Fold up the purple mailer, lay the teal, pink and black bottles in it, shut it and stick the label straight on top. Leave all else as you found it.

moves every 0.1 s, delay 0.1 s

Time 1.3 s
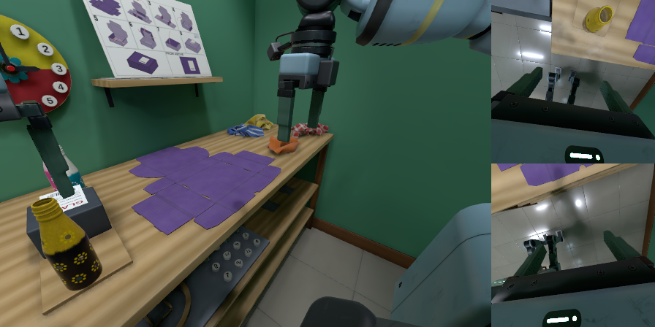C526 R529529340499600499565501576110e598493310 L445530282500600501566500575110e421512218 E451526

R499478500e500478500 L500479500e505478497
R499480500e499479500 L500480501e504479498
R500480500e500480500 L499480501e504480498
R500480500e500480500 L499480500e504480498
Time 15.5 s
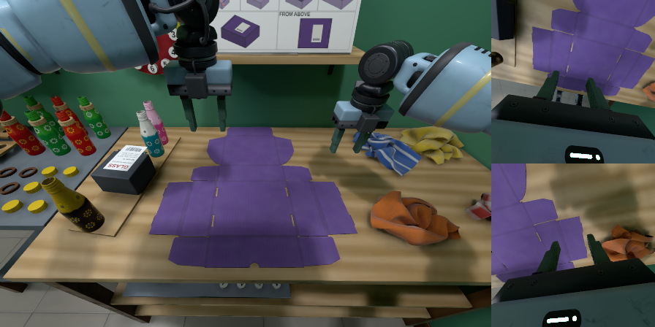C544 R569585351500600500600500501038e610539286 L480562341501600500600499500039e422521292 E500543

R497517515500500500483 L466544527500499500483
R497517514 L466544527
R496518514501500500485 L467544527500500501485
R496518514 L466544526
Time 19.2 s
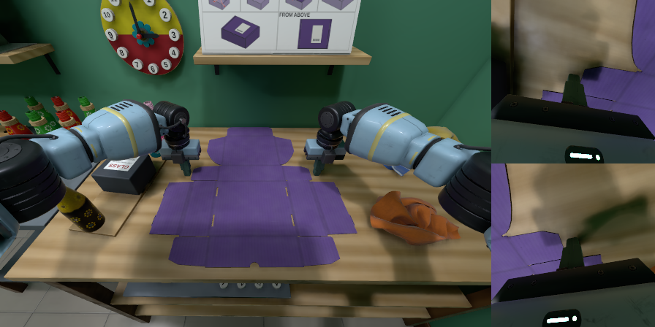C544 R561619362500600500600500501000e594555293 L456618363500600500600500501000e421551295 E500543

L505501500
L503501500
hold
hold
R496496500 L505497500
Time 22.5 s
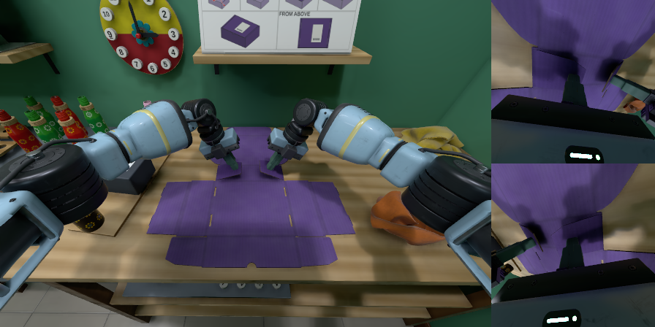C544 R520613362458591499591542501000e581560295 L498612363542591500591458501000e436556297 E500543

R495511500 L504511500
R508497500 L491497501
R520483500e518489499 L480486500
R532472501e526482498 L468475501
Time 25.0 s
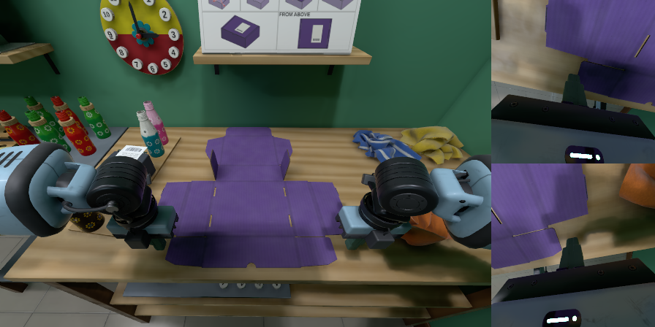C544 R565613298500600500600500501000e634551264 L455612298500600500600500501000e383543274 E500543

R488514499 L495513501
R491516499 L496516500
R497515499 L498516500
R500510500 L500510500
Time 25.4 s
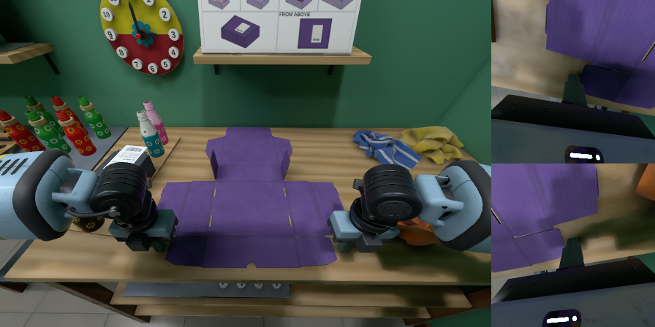C544 R561619297500600500600500501000e632554266 L453618298500600500600500501000e382546273 E500543

hold
R500507500
hold
R499506500 L501506500
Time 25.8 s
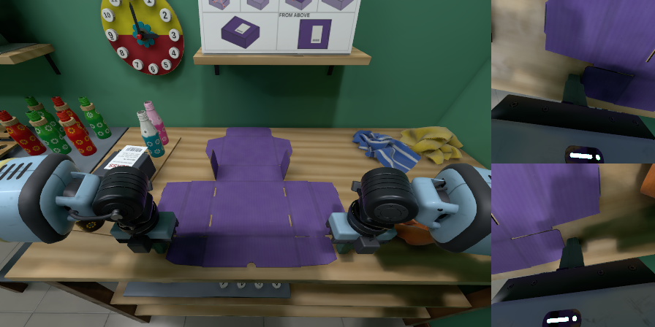C543 R561619298500600500600500501000e632555267 L453618299500600500600500501000e382546274 E500543

R496503500 L504504500
R492501500 L508502500
R490500500 L511501500
R491499500500500500500 L510500500
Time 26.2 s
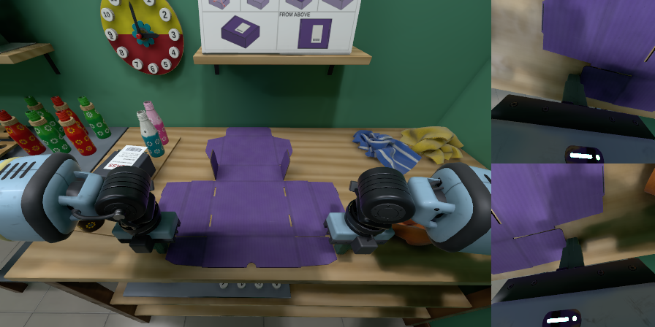C544 R559619297500600500600500501000e630555268 L455618299499600500600501501000e384546275 E500543

R494496500 L508497500500501499500
R494491500 L508492500
R492485500 L509485500
R490480500 L510481500
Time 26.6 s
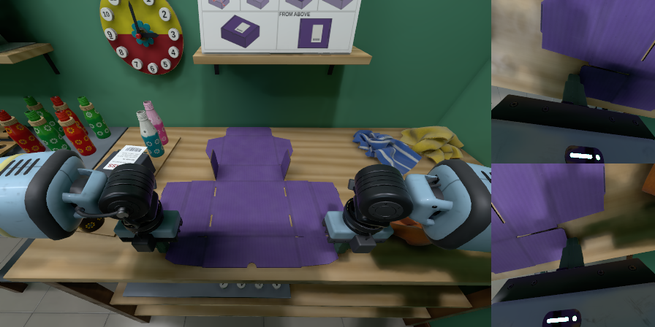C544 R559615297502600500600498500000e629554269 L455615299498600500600502501000e384545276 E500543

R487478500 L513478500e504486504
R488481500e496490506 L512481500e505488504
R499496500 L502496500
R515512501 L486512500
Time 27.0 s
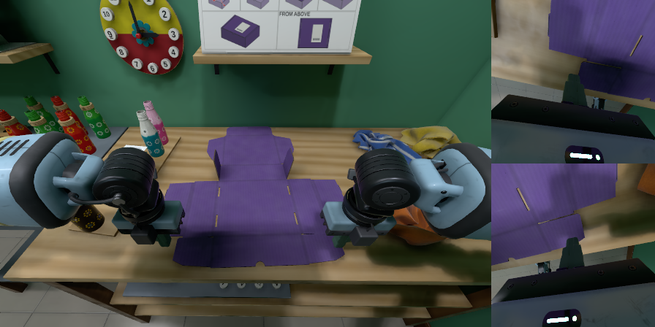C544 R557610297501600500600499501000e628550270 L457609299500600500600500501000e385541276 E500543

R513523500 L487522499
R504523500 L496523499
R497515500 L504515501
R493504500500500501500 L508504501
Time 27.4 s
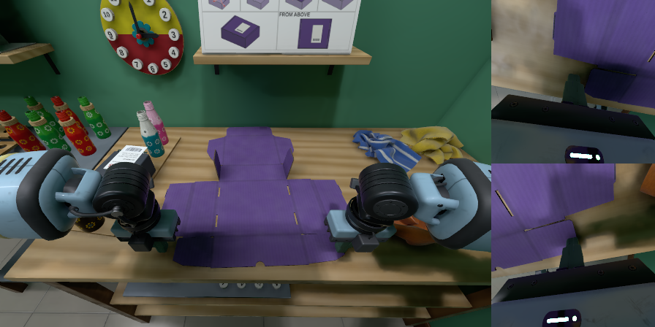C544 R559618297500600500600500501000e630554268 L455617298500600500600500501000e384546275 E500543

R491492500500500504500 L509492500500500496500
R490484500500500509500 L509484499500500491500
R488479500500500514500 L511479500500500486500
R485478500500500517500 L515478500500500483500
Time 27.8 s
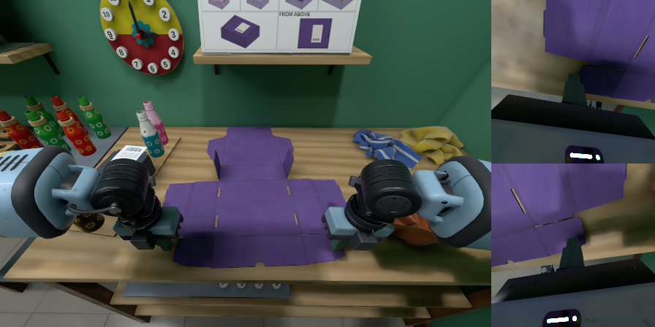C544 R554611297485599499599515501000e632553266 L460610299515599500599485501000e381545273 E500543

R481478500500500519500 L520478500500500480500
R476479500500500520500e508497489 L524480500500500480500e489501489
R473484500500500516500 L527484500500500484500e498500498
R471489500500500511500 L530489501500500489500
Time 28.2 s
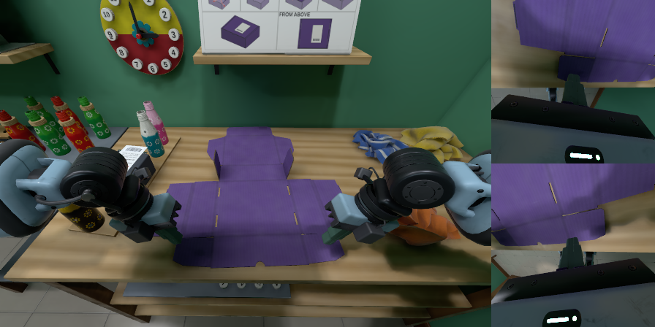C544 R545603297463593500593537500000e635553262 L469602299538593500593462500000e378545269 E500543

R468496500 L532496501
R467501500500500502500 L533501501
R468509500 L532508500
R469515500 L530514500
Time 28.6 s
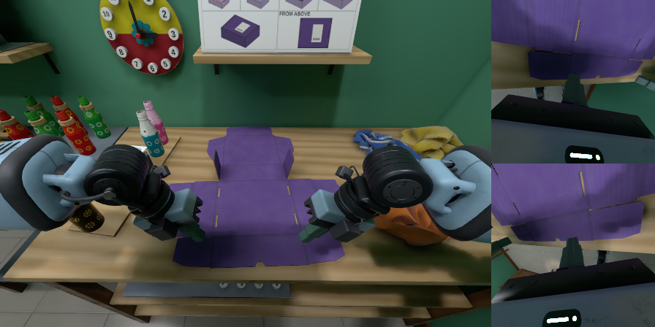C544 R531603297458591499591542501000e627555271 L483602299542591500591458500000e386547277 E500543

R471518500e478509519 L528518500e523507518
R474519500e479508517 L526520500
R478519500 L523519500
R482517500 L519517500
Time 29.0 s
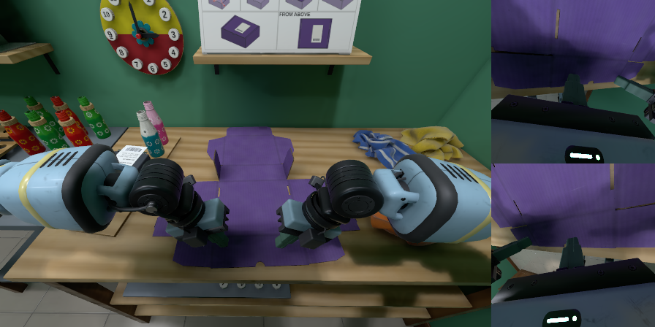C544 R519612297458591499591542500000e618560278 L496611299542591499591458501000e396551284 E500543

R488513500 L512513500
R496510500 L504510500
R508496500 L492496500
R520481500 L480481500
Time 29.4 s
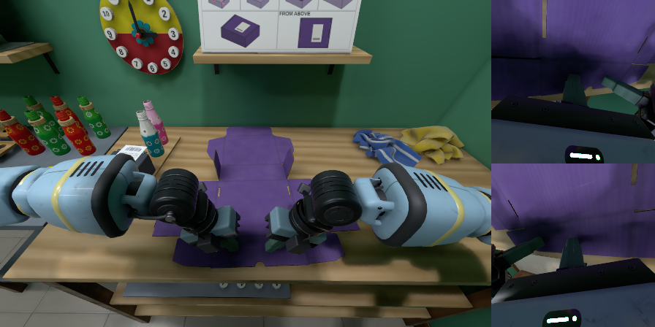C544 R518614297458591499591542500000e617562279 L496614298542591499591458501000e398553285 E500543

R530471500 L469471500
R537472499500500498500 L462472500500500502500e469479479
R542480500500500489500 L455479501500500512500
R542488499500499480510 L453489505500500523500
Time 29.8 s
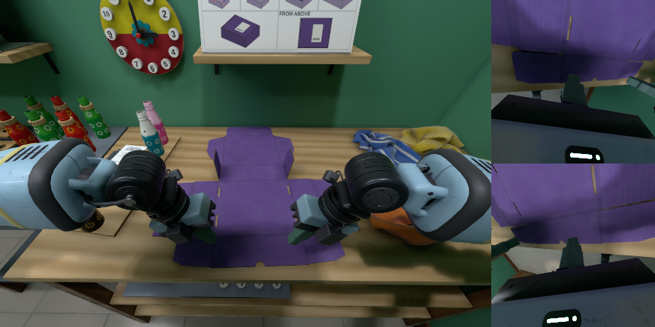C544 R533604297464593500593536500000e627554272 L480603299536593500593464501000e387544278 E500543

R531484495499500476509e492474511 L465495522500500525500
R517477490500500476526e482471520 L482498540499500522510
R500476488500500481500 L504500545499500517509
R487482490500500487532 L522501540500500512518
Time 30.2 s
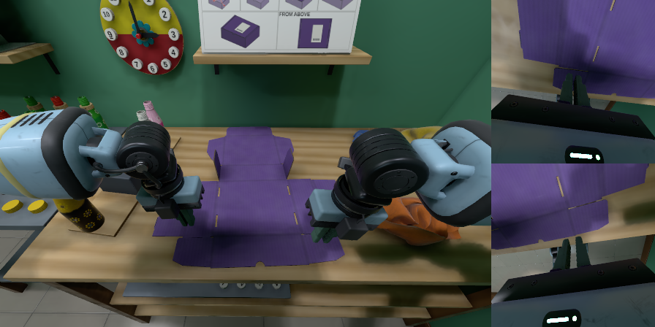C544 R541595293494600500600506501026e621544278 L472601312506600499600494501008e397538285 E500543

R481490494 L538502530
R481498498499500498500 L547503521501500502528e552498521
R488501500 L552505517
R496501500500500500500 L549506516501500500526
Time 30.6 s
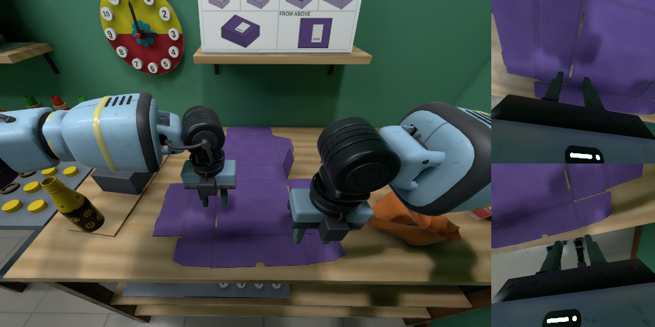C544 R534593292500600499600500501044e611541285 L493603324500600500600500501047e419538295 E500543

L535512510
L519517505501500500531
L507521502
L502521501
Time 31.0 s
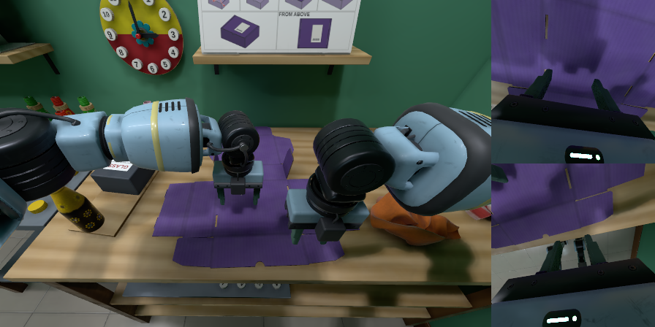C544 R534593292500600500600500501044e611542285 L500609326500600500600500501085e430542297 E500543

L500513500
hold
hold
L500500500
hold
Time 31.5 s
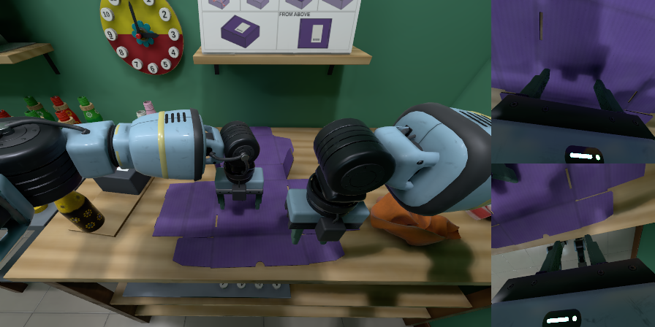C544 R534593292500600500600500501044e611542285 L500612326500600500600500501085e430544297 E500543

R500498500500499500475 L500493500500500500476
R500494500 L500481500
R508492501500498500463 L500471500500499500460
R522492504500498500500 L500468500
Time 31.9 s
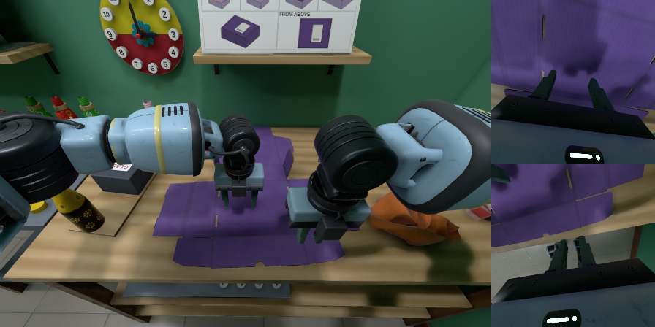C544 R535591292500600500600500503008e613541284 L500605326500600501600500501048e430540297 E500543

R538495506 L499468499499499500463
R549498507500499500500 L495468498499498500500
R552508508 L483472494500498500478
R548521509e533508465 L466479487e465484492
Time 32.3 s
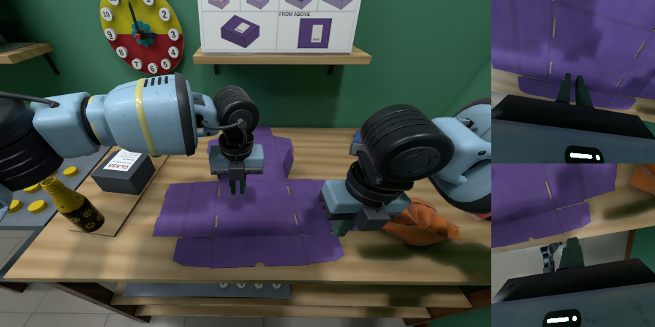C544 R557592296500600500600500504000e628542271 L495591324500600500600500504000e425534296 E500543

R539534510 L454488482
R528544509 L448495480
R517546507 L447501479
R508539505 L447504478
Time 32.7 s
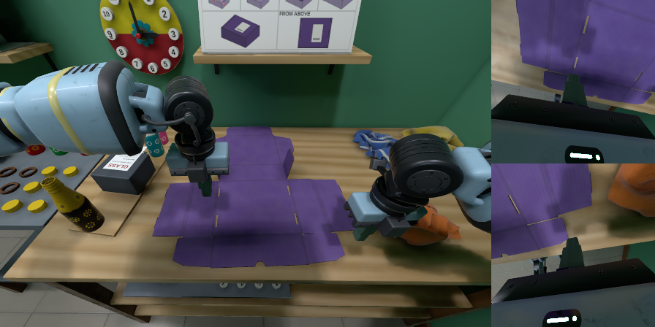C544 R567608299500600499600500504000e635549262 L476588316500600501600500504000e404531288 E500543

R502525503 L453513475e455505474
R500511501 L462526472
L472536470
L480543470
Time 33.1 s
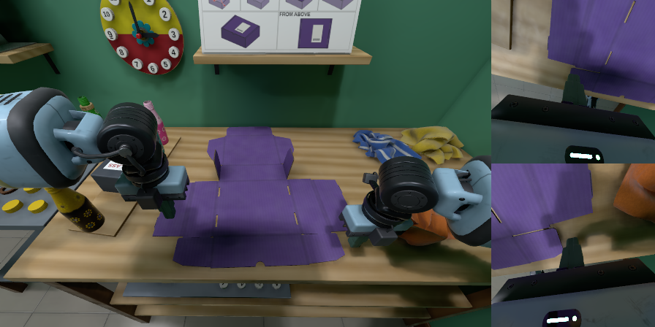C544 R568615300500600500600500504000e635552262 L459598305500600501600500504000e387536278 E500543

L487541476
L494535484
L499523492
L500511497
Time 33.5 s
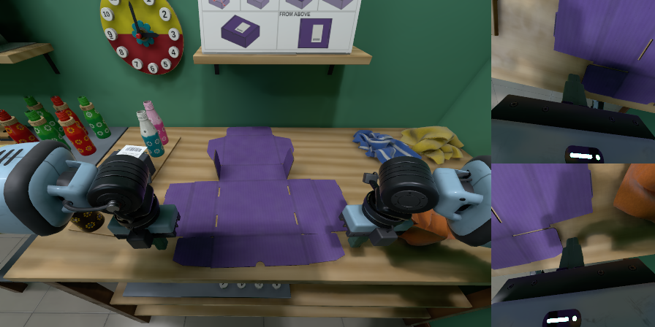C544 R568615300500600500600500504000e635552262 L456613297500600500600500504000e383544275 E500543

hold
hold
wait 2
R496505500 L504505501
R492510499 L507510502e508502507
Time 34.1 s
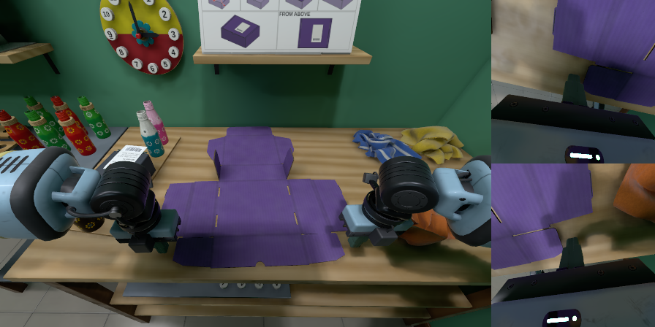C544 R567616300500600500600500504000e635552263 L457615298500600500600500504000e384545275 E500543

R492510499 L508509502
R493505500 L507504501
R493501500 L507502500
R493499499 L506500500
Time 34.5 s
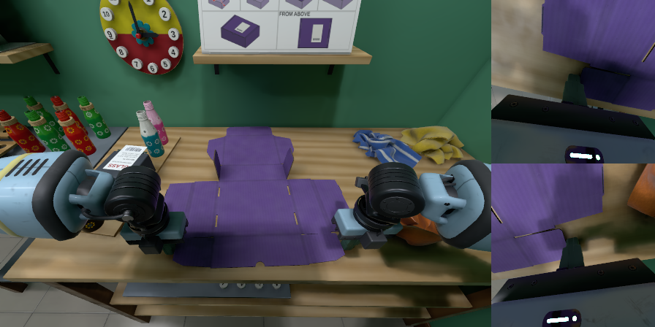C544 R564618300500600500600500504000e633553265 L460617298500600500600500504000e387545278 E500543

R495497499 L506496501
R493493500 L507492501500500498500
R489488500500500506500 L510488500500500493500
R486486500500500511500 L513486500500501489500
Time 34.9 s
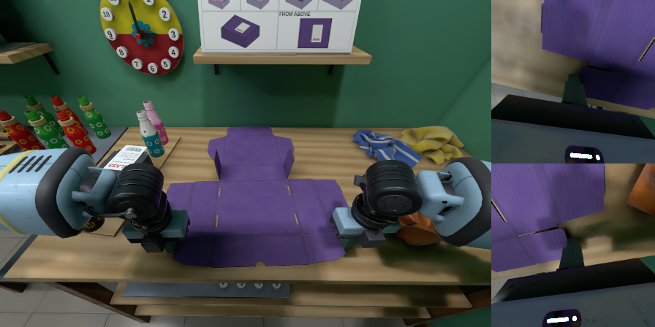C544 R563615300499600500600501504000e632553265 L461614298502600500600498504000e387544278 E500543

R489490500500500510500 L511490500500501491500
hold
hold
hold
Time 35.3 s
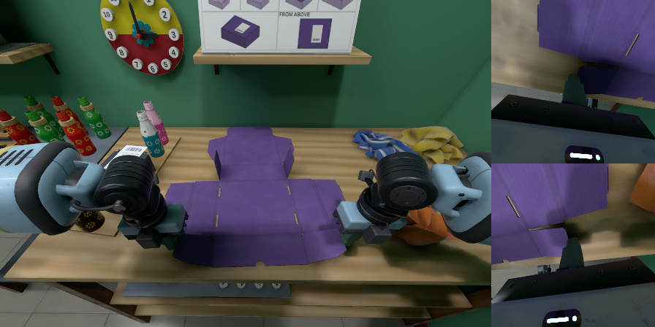C544 R562612300493600499600507504000e634552263 L462611298507600500600493503000e385544276 E500543

R490494500500500507500 L511494500501500493500
R487486500500499512500e505495493 L516486499501499488500
R483485500500500515500e507495491 L520484500501499485500
R480488500500500516500 L522488500500500484500
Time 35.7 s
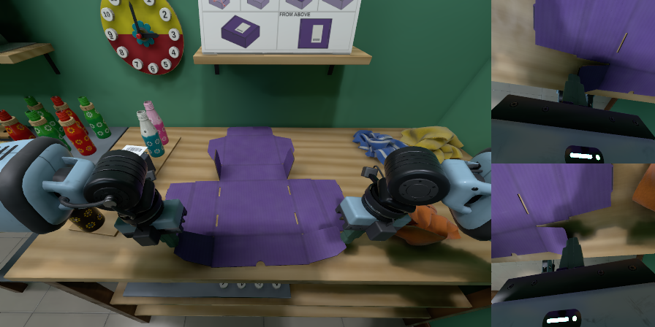C543 R559607300482598499598518504000e636550261 L465606299518598501598481504000e382543274 E500543

R475491500500500517500 L526492500500500483500
R510503502500501495500 L497499503500500501510
L494495501500500501505
L497497500
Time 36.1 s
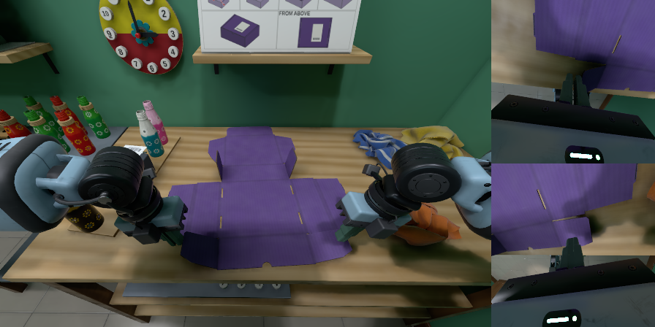C544 R559606300480598499598520503000e636550260 L465605298519598501598481504000e382543273 E500543

hold
hold
R511501502500499499522 L496503499500499499540
R521503503500498497500 L491506496500499498537
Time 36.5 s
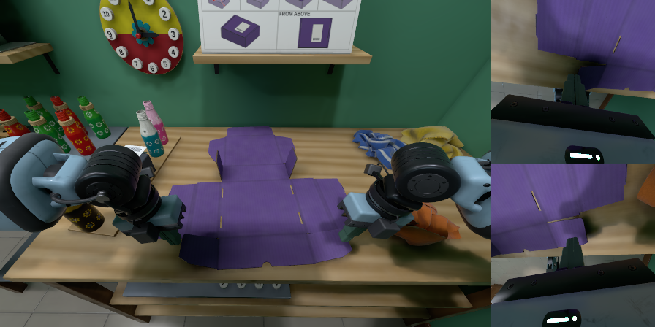C544 R560607300481598499598519504002e637550259 L464606298520598501598480504001e381543272 E500543

R524506503500498497495 L490508495500499498500
R521509502500498497500 L490508496500499498497
R514518502 L490508496
R503524501 L491508496500499499484
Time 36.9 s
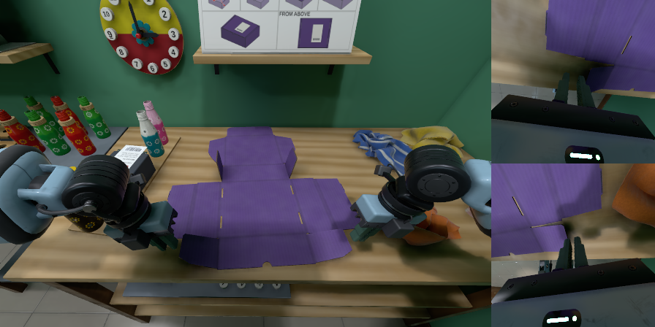C544 R569611301484599498599516506000e639551255 L460609296523597501597477505013e377546267 E500543

R494521500 L494512497500499498500
R489513499e495502508 L498515498
R486506499 L500510500
R485501500 L501503500
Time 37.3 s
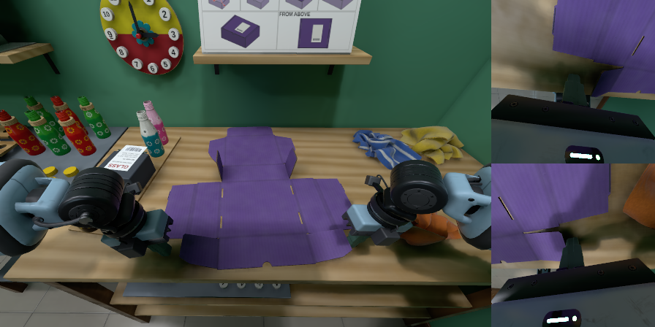C544 R564618301485599498599516506000e637553258 L459614296524597502597476506000e375548266 E500543

R484501499 L503500500
R486500499 L505500500
R491500499 L504500501
hold
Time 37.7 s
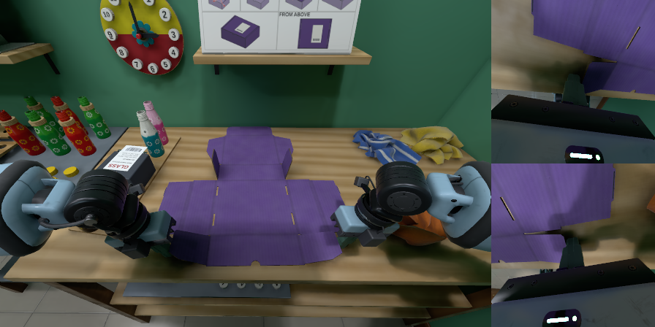C544 R560618300485599498599515506000e635554262 L460614296524597501597476506000e376548267 E500543

hold
hold
R496494500500502508500 L502499501500502497500
R493489499500504515500 L503498502500504493500
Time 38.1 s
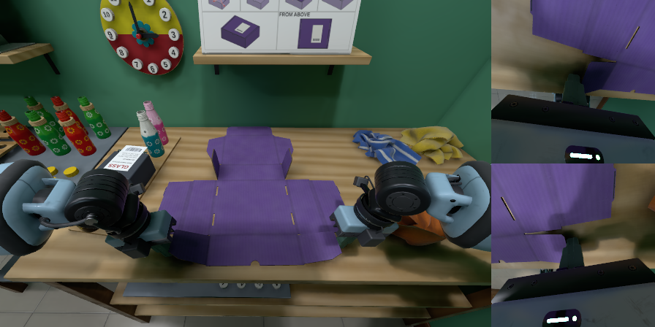C544 R559617300481598498598519505000e636554261 L460614296525597501597475505000e376549266 E500543

R490486499500503518500 L507493502501503489500
R489485499500501517500 L510488501501501486500
R486484500500500514500 L514485500500500486500
R485484500500500510500 L515484501500500490500
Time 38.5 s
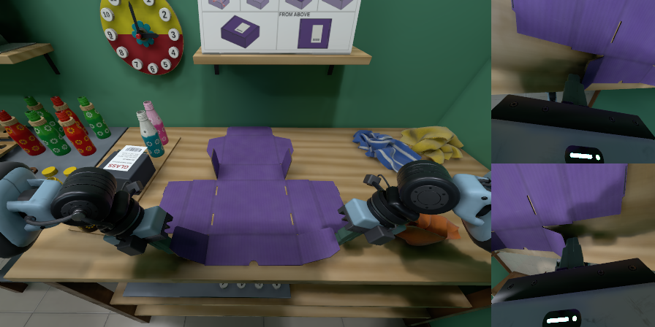C544 R555610300458591499591542502000e640554254 L464609296543591501590457502000e372550261 E500543

R483484499 L518484503
R482485499 L519485504e511492516
R487490499500500499500e493495512 L513490503
hold
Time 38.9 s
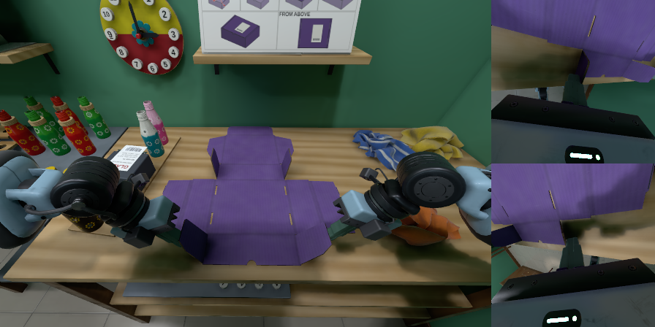C544 R548604299455589499589545502000e638553257 L471603297546589501589454502000e375547266 E500543

hold
hold
hold
hold
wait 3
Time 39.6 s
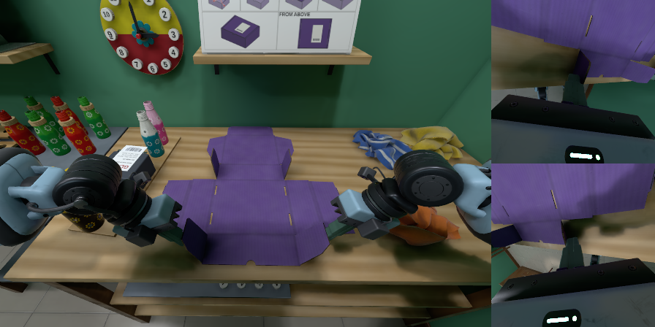C544 R548605299455589499589545502000e638553258 L471603297546589501589454502000e375547266 E500543

R489498500500501499500 L503498503500501501500
R478497499500502498500 L508496506500502502500
R475496497500502498500 L512494507500502503500
R478496496500501498500 L515495506
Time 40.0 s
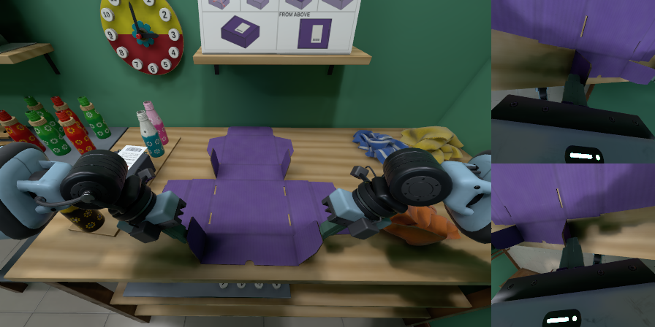C544 R540603299457591500591543500000e634553263 L475602299543590500590457500000e379546270 E500543

R476498497 L521498503
R473502499 L526503501501500501500
R473509501 L527508501
R474514501e480507519 L526513501500500500500
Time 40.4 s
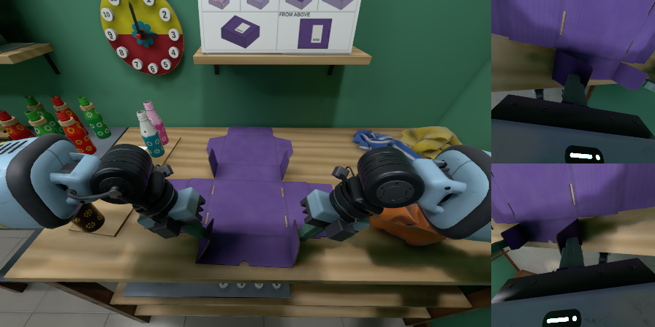C544 R530604298458591500591542500000e626555272 L484603300542591500591458500000e387547278 E500543

R475518500e481507517 L526517500
R475519500 L525519499
R478518500 L523518500
R481516500 L519516500
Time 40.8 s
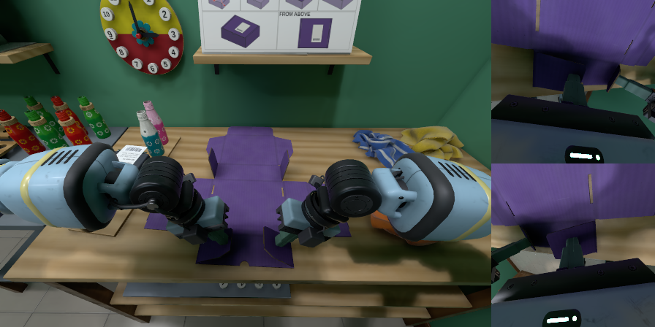C544 R519613298458591500591542500000e618559279 L495611300542591500591458500000e396551284 E500543

R487515500 L512514500
R495511500 L504511500e504503502
R508496500 L492498500e492496496
R519484500 L481486500e482490490
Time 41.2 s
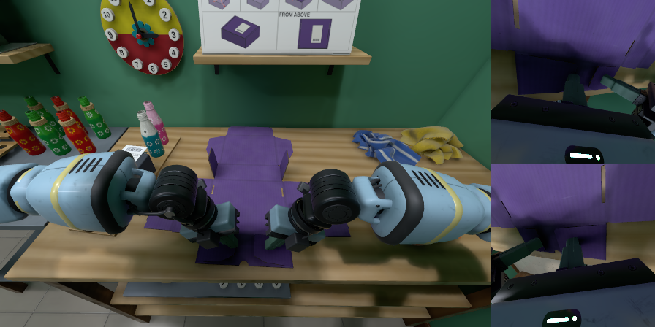C544 R519614298458591500591542500000e616560280 L495612300542591500591458500000e398552285 E500543

R531473501 L469475500e470485482
R538470499500500498500 L461470500500500502500e467480478
R542479499500500490500 L454479500500500512500
R542487498499500481510 L452489505500500523500
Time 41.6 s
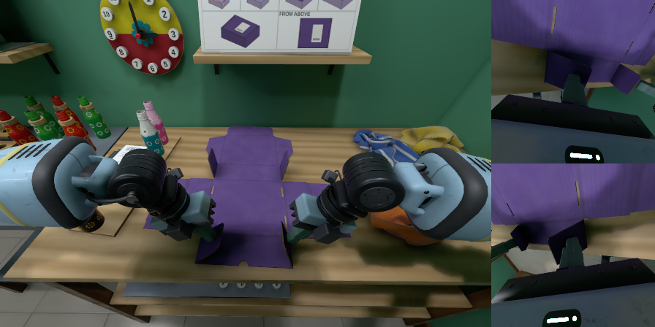C543 R535604298467594500594533500000e626553272 L478602300532595501595468500000e387544278 E500543

R531484494499500476509 L465495523500500526500
R517477490499500475525e480471521 L483497540500500522510
R500476489500500480500 L504499545499500517509
R487481491500500487536 L522501540500500512523e550491528
